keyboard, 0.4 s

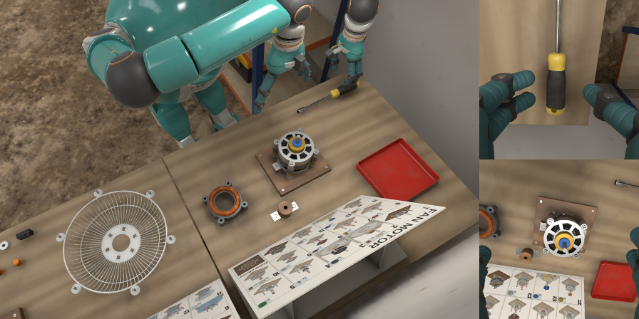R 78 646 522, 0 100 0, 75 0 66, 126, tips 0 -75 146, 12 74 147, -12 74 147. L 283 826 728, 0 100 -1, -45 1 89, 45, tips 0 31 146, 12 -31 147, -12 -31 147. Base. Camera 930, -2 88 47, 100 3 0

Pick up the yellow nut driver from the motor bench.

L> f17 s1
